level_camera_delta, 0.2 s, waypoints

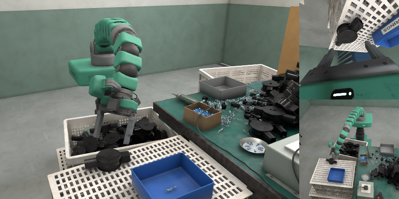R -119 419 677, -21 82 -54, 93 -1 -37, 94. Camera 473, 0 40 92, 100 0 0

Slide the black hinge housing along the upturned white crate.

R494507490495510503500
